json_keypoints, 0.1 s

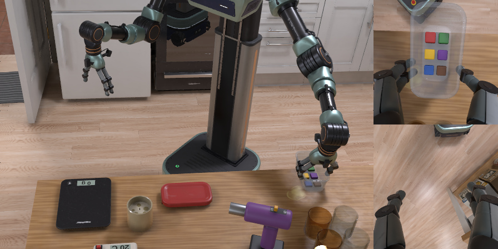R 545 -232 901, -1 2 -100, 2 100 2, 123, tips 0 -71 146, 12 70 147, -12 70 147. L 361 653 836, -20 -19 -96, -69 72 0, 79, tips 0 50 145, 12 -47 147, -12 -45 147. Camera 1652 1054 2005, -63 -47 -61, -62 78 4
{"right": {"points": [546.2, -234.7, 1021.2, 544.3, -303.7, 899.6, 546.6, -160.3, 902.8], "thumb": [0.0, -71.0, 145.9], "index": [11.5, 69.5, 147.1], "middle": [-11.5, 69.5, 147.1]}, "left": {"points": [384.2, 675.9, 951.1, 326.5, 689.1, 835.6, 394.6, 617.6, 835.6], "thumb": [0.0, 49.6, 145.3], "index": [11.5, -47.1, 146.6], "middle": [-11.5, -45.4, 146.7]}}

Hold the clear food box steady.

{"right": {"points": [554.2, -230.1, 1017.6, 544.5, -283.9, 890.4, 556.6, -147.4, 906.6], "thumb": [0.0, -67.0, 145.9], "index": [11.5, 65.5, 147.0], "middle": [-11.5, 65.5, 147.0]}, "left": {"points": [390.5, 667.2, 969.3, 337.8, 674.9, 853.9, 395.6, 614.2, 853.9], "thumb": [0.0, 31.7, 144.2], "index": [11.5, -30.3, 145.6], "middle": [-11.5, -29.4, 145.7]}}
